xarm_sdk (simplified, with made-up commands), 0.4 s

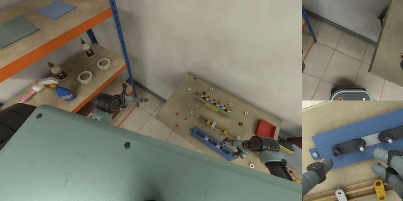R 304 -430 929, 0 2 -100, 55 84 2, 53, tips 0 -35 146, 12 35 147, -12 34 147. L 393 203 1095, 60 -17 -78, -2 -98 20, 126, tips 0 75 145, 12 -74 147, -12 -74 147. Base. Camera 111 17 1687, 44 13 -89, 29 -96 0
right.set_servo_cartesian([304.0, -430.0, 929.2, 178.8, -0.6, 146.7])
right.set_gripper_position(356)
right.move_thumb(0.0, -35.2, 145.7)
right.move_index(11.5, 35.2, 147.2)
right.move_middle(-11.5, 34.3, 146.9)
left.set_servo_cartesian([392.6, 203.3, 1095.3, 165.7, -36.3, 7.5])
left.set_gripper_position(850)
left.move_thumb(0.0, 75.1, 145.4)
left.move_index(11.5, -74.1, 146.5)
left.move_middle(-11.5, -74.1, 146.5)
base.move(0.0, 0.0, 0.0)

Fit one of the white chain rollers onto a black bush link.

right.set_servo_cartesian([350.9, -375.2, 940.0, 179.0, -0.7, 129.1])
right.set_gripper_position(230)
right.move_thumb(0.0, -25.2, 145.2)
right.move_index(11.5, 24.7, 146.6)
right.move_middle(-11.5, 25.0, 146.3)
left.set_servo_cartesian([393.0, 203.8, 1095.0, 165.6, -36.2, 7.6])
base.move(0.0, 0.1, 0.0)
